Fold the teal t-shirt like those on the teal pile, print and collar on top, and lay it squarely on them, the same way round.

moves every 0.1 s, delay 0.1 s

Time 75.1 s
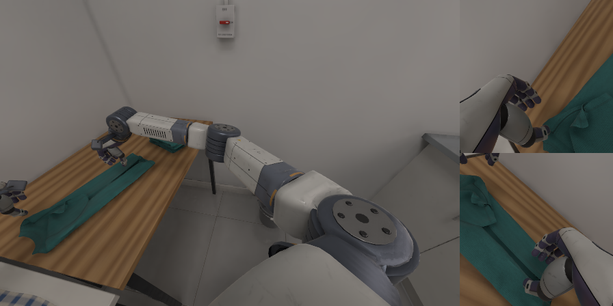C541 R388609362495600501402495517040t515520624i521574625m504574625r488575622l472577609e495570344 L343608314481596520567528431040t515480625i521426625m504425625r488425622l472423609e372564204 E459540

R488500489 L492500485500497500500 B500500489
R490500491500498500500 L494500488 B500500490
R492500492500498500500 L495500490500498500500 B500500492
R494500494 L496500493 B500500494
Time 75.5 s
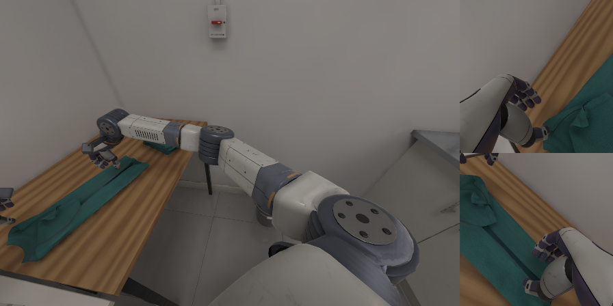C541 R384609358495600501401495514040t515520624i521574625m504574625r488575622l472577609e491570341 L340608308480596519569528433040t515480625i521426625m504425625r488425622l472423609e371564199 E459540

R495500496 L497500495 B500500496
R497500498 L498500496
hold
hold
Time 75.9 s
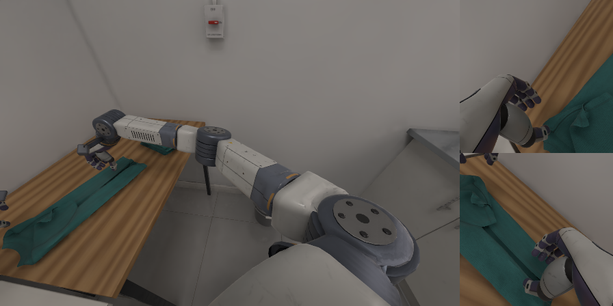C541 R382609356495600501401495513040t515520624i521574625m504574625r488575622l472577609e489570340 L339608306480596519570528434040t515480625i521426625m504425625r488425622l472423609e371564197 E459540

hold
L500500500
E511500
E537501
E571503
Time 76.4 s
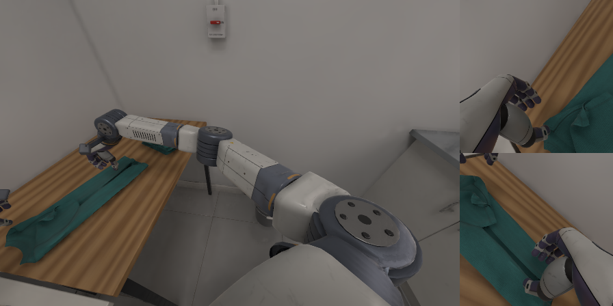C541 R385609359495600501401495515040t515520624i521574625m504574625r488575622l472577609e491570340 L341608310480596519568528432040t515480625i521426625m504425625r488425622l472423609e370564200 E460540

E603504
E623505
E627505
E614504
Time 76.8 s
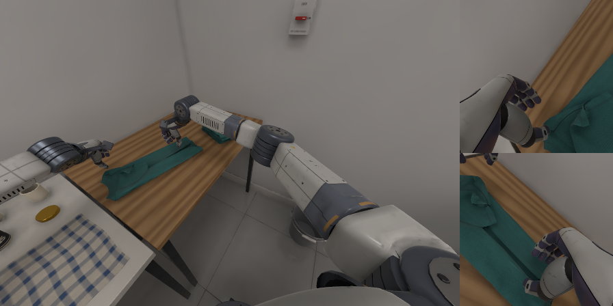C542 R449609396496600503417495555040t515520624i521574625m504574625r488575622l472577609e537569334 L388607370490596526534528410040t515480625i521426625m504425625r488425622l472423609e369564258 E485541

E587503
hold
hold
hold
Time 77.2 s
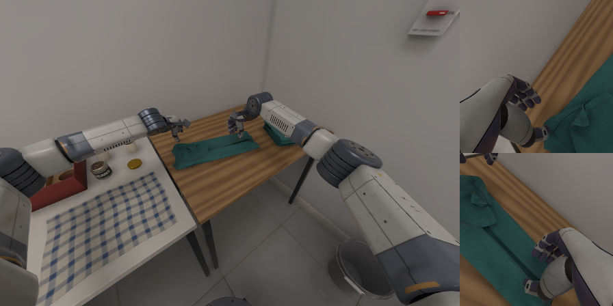C543 R510608404497600504441495581040t515520624i521574625m504574625r488575622l472577609e571569315 L443607401500596528500528404040t515480625i521426625m504425625r488425622l472423609e387564303 E505542

hold
hold
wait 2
R491501496500498500500 L499501501499504501500
R482503492500496499500 L498503503498508501500
